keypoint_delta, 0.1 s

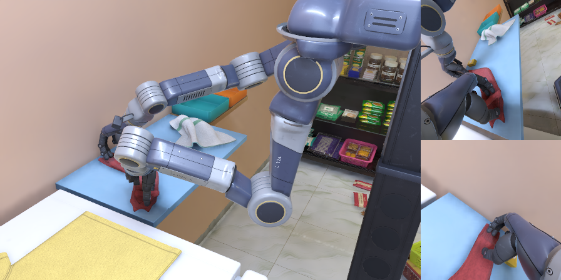R -243 594 1020, -2 100 2, -88 -3 48, 36, tips 15 21 124, 24 72 125, 6 72 125, -10 40 64, -21 40 58. L -129 595 847, -1 100 6, 8 6 -100, 37, tips 15 -21 125, 24 -72 125, 6 -72 126, -10 -41 65, -22 -39 58. Base. Camera 615, 2 46 89, 100 -5 0

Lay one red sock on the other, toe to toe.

R496501502497500502505500498t500501500i500500500m500500501r500500502l500500500 L500501494500500508501499499t500499500i500500500m500500500r500501501l500500500 B500500500
